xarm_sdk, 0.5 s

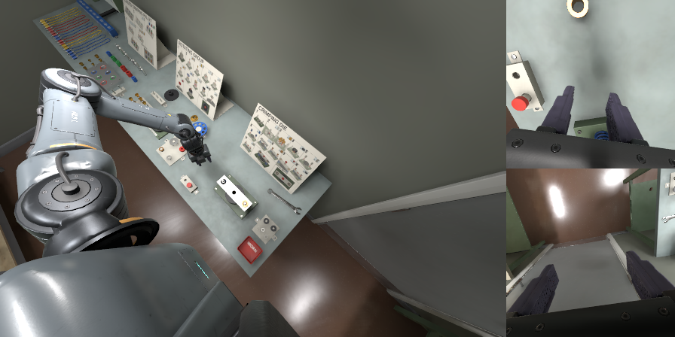R 355 -504 611, 0 0 -100, 0 100 0, 94. L 272 475 112, 0 0 -100, 93 -37 0, 45. Base. Head 45 69. Camera 199 39 930, 26 26 -93, 71 -71 0
right.set_servo_cartesian([354.9, -503.8, 610.9, 180.0, 0.0, 180.0])
right.set_gripper_position(850)
left.set_servo_cartesian([271.9, 474.7, 111.7, -180.0, 0.0, 68.3])
left.set_gripper_position(409)
base.move(0.0, 0.0, 0.0)
head.move(44.9, 68.8)

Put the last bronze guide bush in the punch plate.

right.set_servo_cartesian([355.2, -503.8, 610.9, 180.0, 0.0, 179.9])
left.set_servo_cartesian([274.0, 586.4, 75.8, -180.2, -0.2, 87.7])
base.move(-0.1, 0.0, 0.0)
head.move(44.8, 68.8)
